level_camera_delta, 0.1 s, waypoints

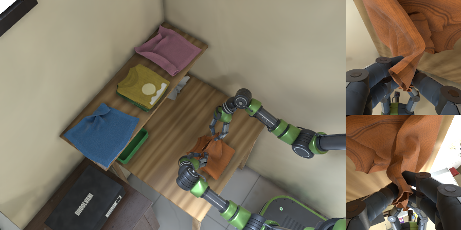R 146 1574 649, -25 69 -68, 79 -26 -56, 0, tips 0 -7 146, 12 5 147, -12 5 148. L 78 1574 553, 58 63 51, -78 26 56, 0, tips 0 6 146, 12 -5 147, -12 -5 148. Base. Camera 2493, -4 90 44, 100 4 0

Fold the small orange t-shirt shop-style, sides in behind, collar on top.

R479531515499500498500t500533478i500475485m500473484 L479532514499500498500t500468478i500525485m500528483 B500500500
